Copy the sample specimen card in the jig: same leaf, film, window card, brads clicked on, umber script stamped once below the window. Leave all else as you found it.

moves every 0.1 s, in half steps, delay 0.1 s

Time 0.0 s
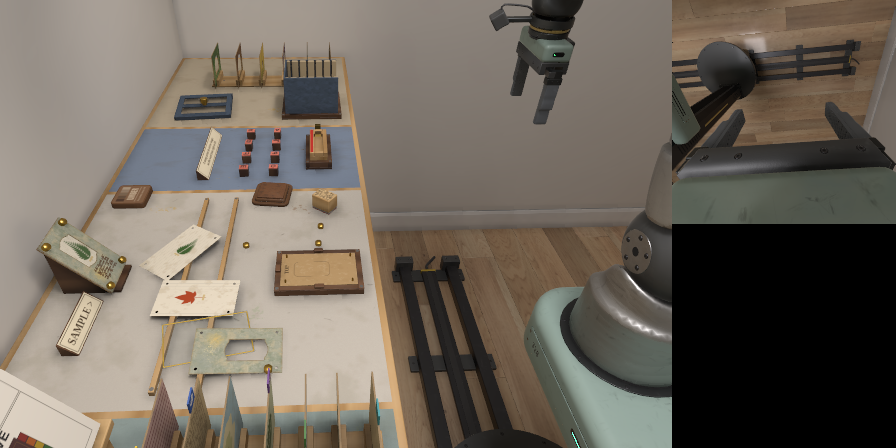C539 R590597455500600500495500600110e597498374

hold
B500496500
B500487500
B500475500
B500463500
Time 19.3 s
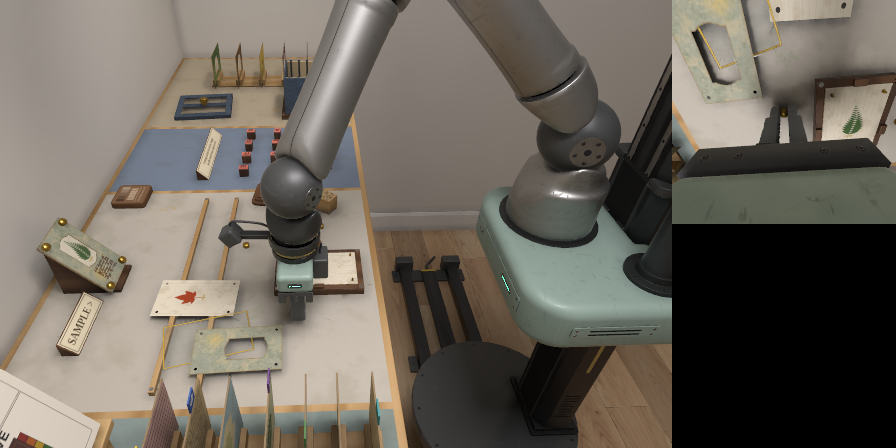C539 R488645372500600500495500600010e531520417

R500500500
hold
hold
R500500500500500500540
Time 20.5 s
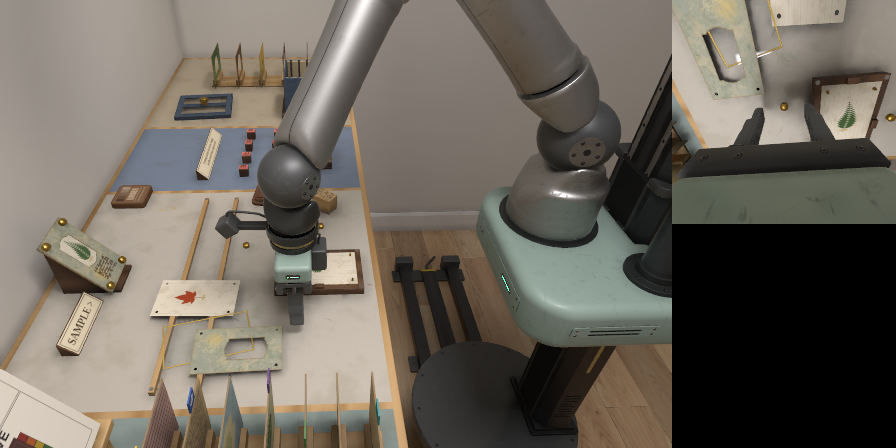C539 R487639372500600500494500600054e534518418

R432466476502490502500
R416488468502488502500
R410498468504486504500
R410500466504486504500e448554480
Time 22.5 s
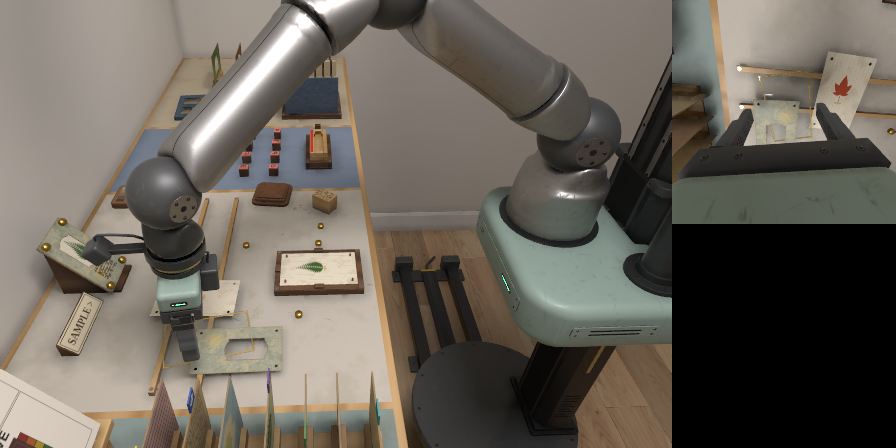C539 R455635356494600503479496598086e519535408

R588504496498516498500e538456500
R566504498500512498500e528468498
R542502498500508498500
R520502500
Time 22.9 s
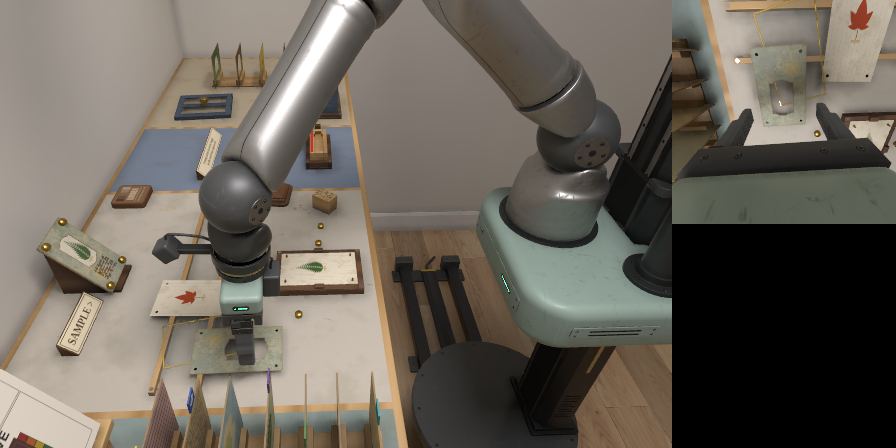C539 R473636355495600503490497599086e527525408

hold
R500500500
hold
hold
hold
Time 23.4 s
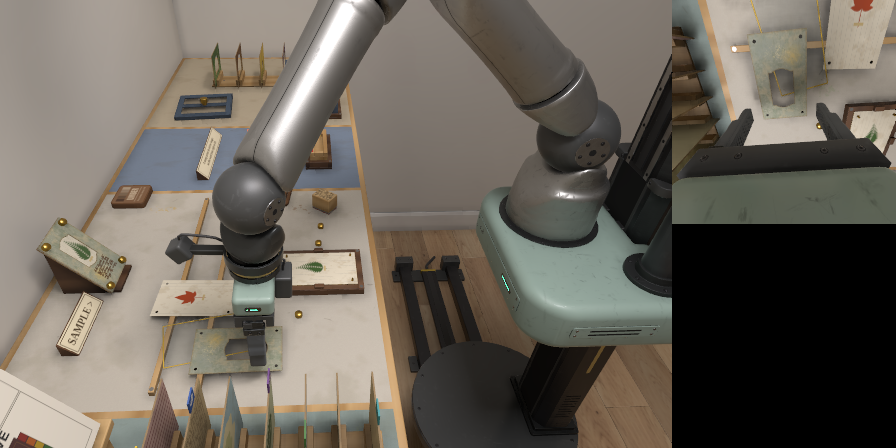C539 R476636355495600502492497600086e528524408

R500516500
R500532500
R498536500
R500534500
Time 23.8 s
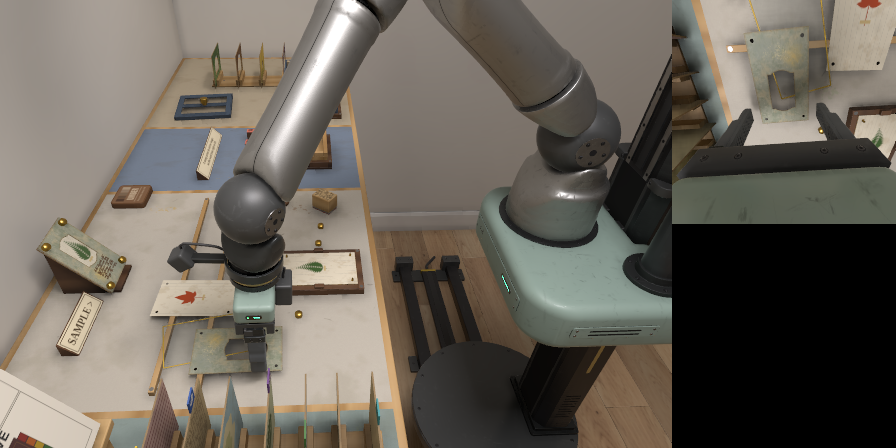C539 R476640355496600503492497600086e526525407

R500526500
R500518500
hold
R500504500
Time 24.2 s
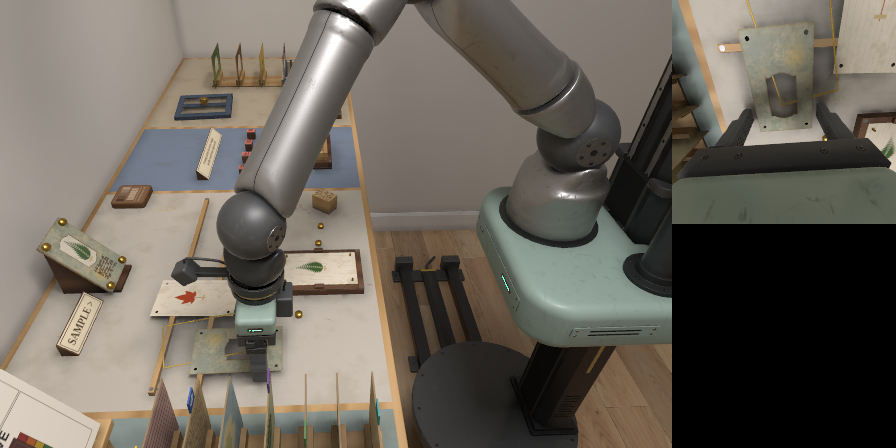C539 R476645355496600503492497600086e524528406

R500500500
hold
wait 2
R500500500500500500489
hold
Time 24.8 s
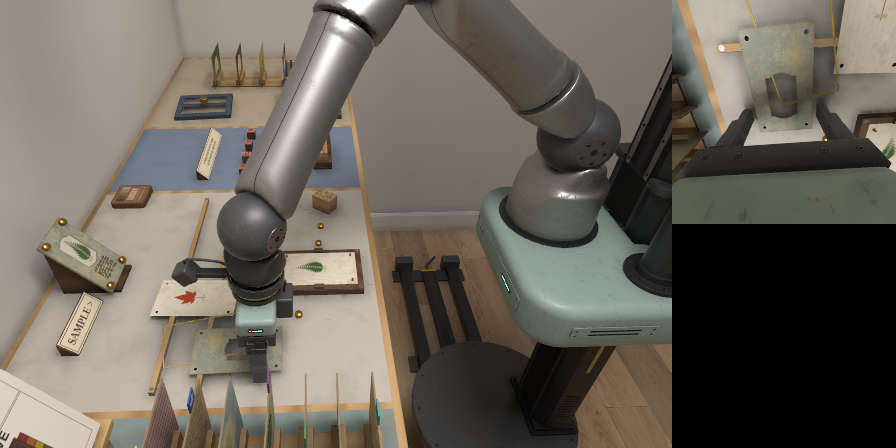C539 R476645355496600502492497600086e524528406

hold
hold
R498486502500502500500
R496462506500506500500
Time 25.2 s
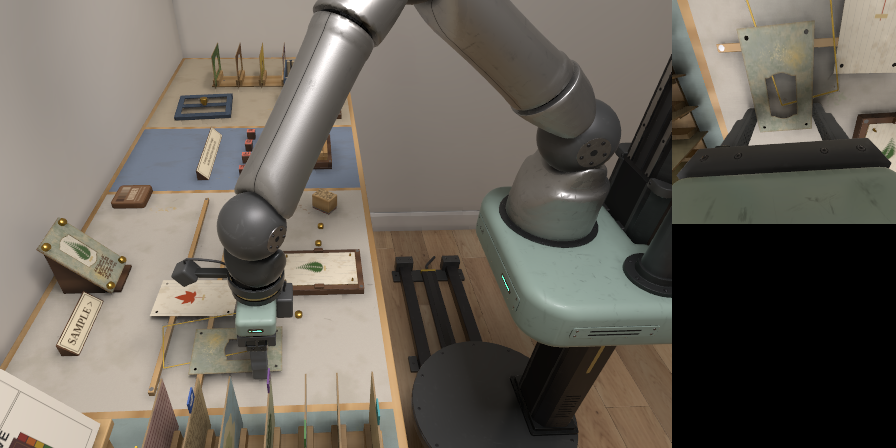C539 R476645355496600502492497600076e524528406

R486454522500522500500
R470468546498546498500
R458486562498562498500e500498524
R456496564498568498500e494504522
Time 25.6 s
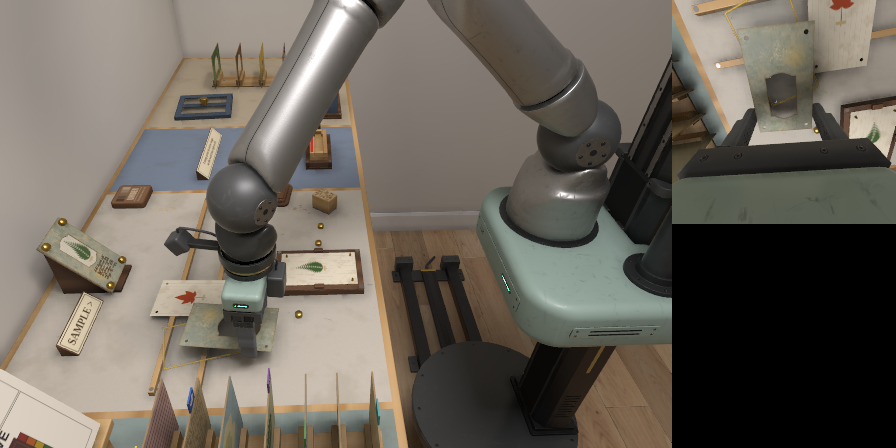C539 R473638360496600503510498599076e527524409

R456500564498568498500e494506518
R456502564498568500500e492508516
R456500566498566500500
R456500564498566500500
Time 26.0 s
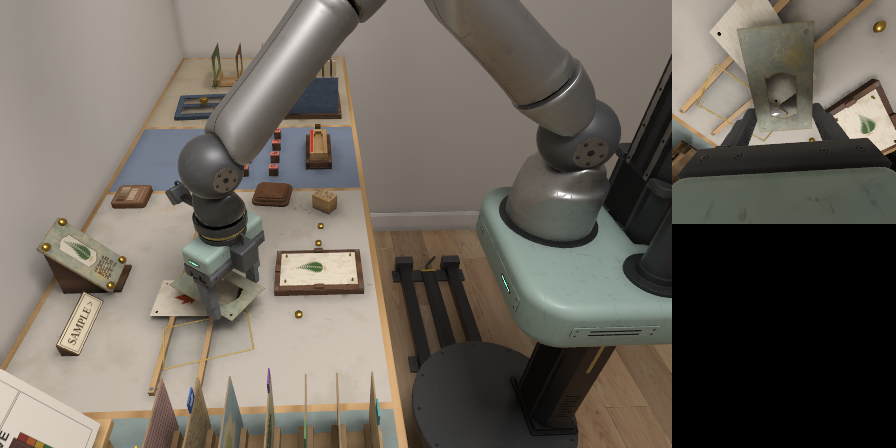C539 R463637375499600502558499581076e525526413

R456500564498566500500
R456500564498568500500
R456500564498566502500
R458502560498562502500
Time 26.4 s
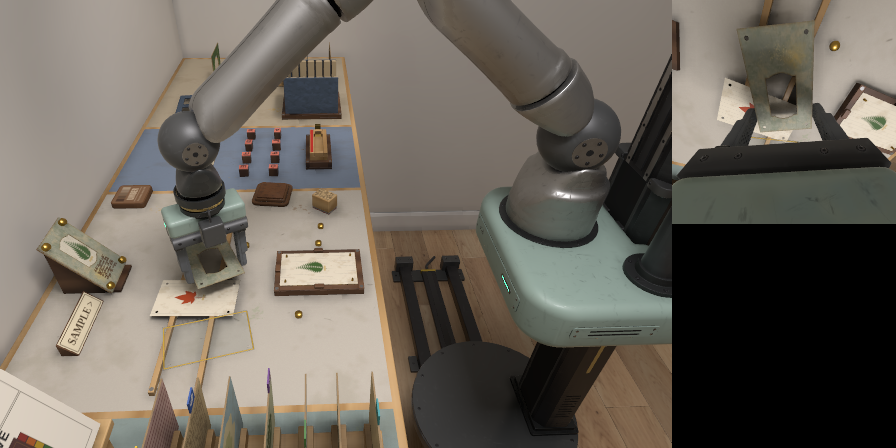C539 R453637389500600501591500542076e523528416

R466510546500550500500
R480524528500530500500
R492526512500512502500
hold
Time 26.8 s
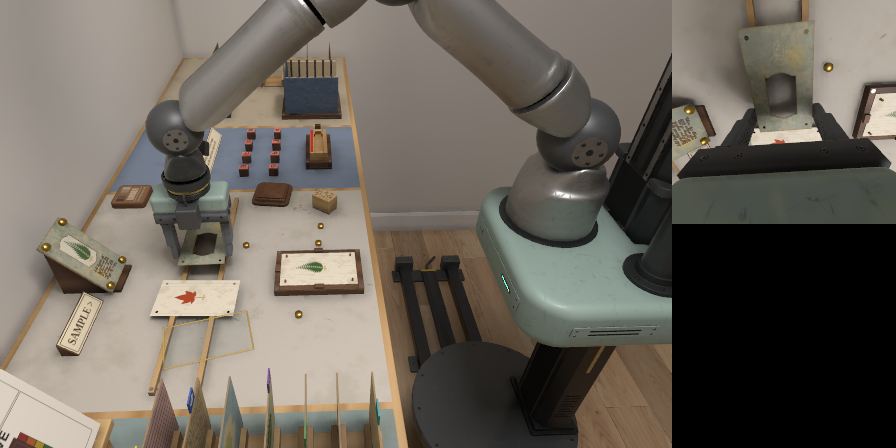C539 R446640399500600500600500506076e520532417

R500502500500500500500
hold
hold
R500508498
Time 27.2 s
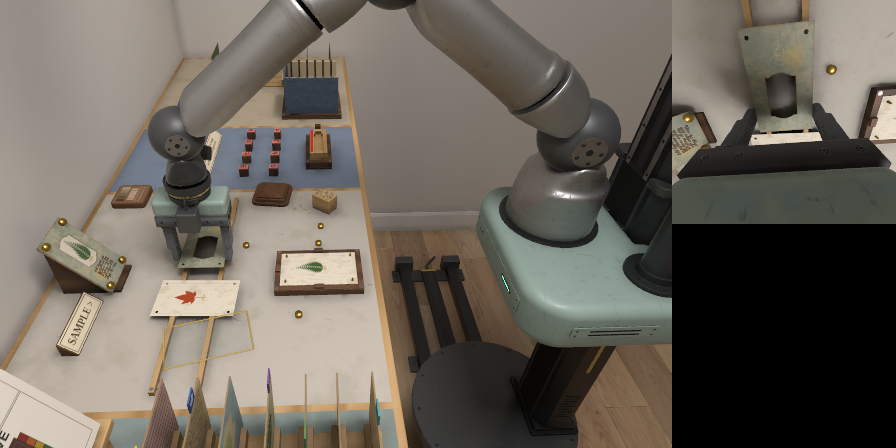C539 R446641400499600500600501504076e520533417

R500514498
R500516500
R500510500
R500506500
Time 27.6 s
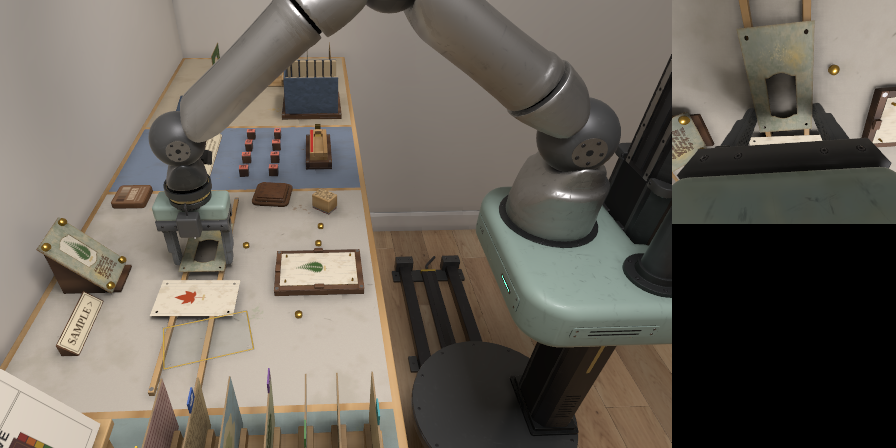C539 R446644399500600500600500505076e519534417

hold
hold
hold
R500498500500500500510
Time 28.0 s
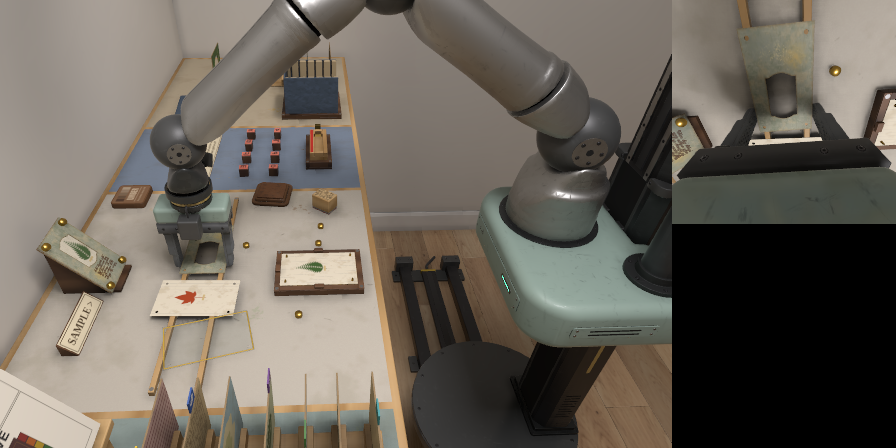C539 R446645399500600500600500505076e518534417

Re498502508
hold
hold
R500486498
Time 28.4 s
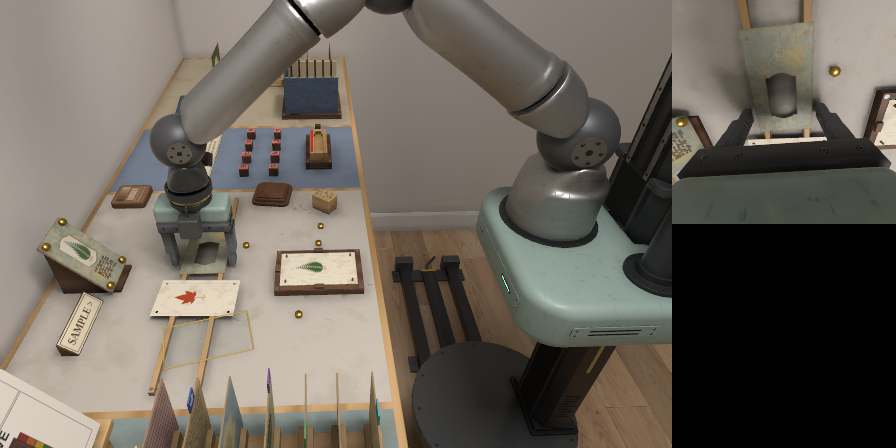C539 R446644400500600500600500505086e518534418

R500460498
R508442490500486500500
R518442476500464498500
R524456464500448498500
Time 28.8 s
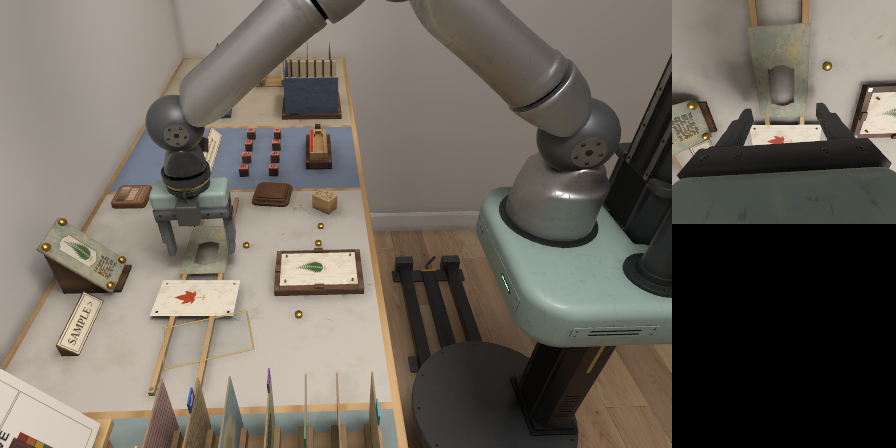C539 R447635398500600500599501513086e521530418

R528480456500438500500
R532498452500432500500
R532500452500432500500
R532500452500434498500e504496504
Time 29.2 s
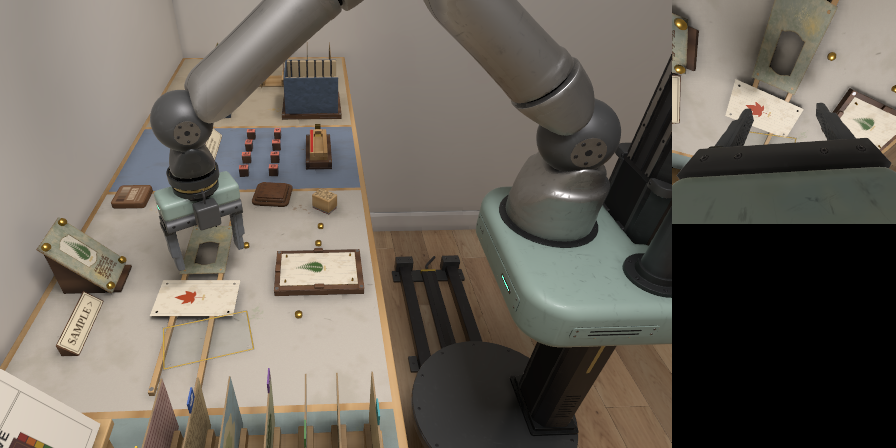C539 R453631388500600500582500557086e525526417

R532500452500432498500
R530502454500432500500
R530500452500432500500
R530500452500432500500
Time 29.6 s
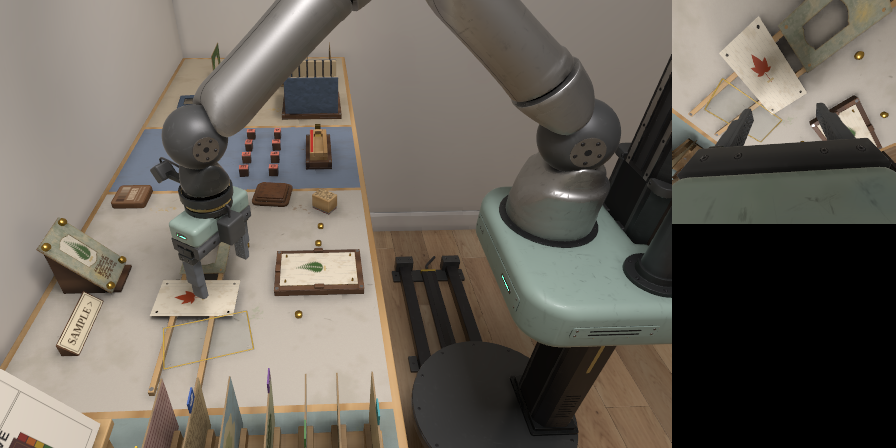C539 R460631378500600500543500590086e526525418

R532500452500434500500
R532500454500434500500e498502500
R530500456500436500500e494506500
R522508466500450500500e492508498
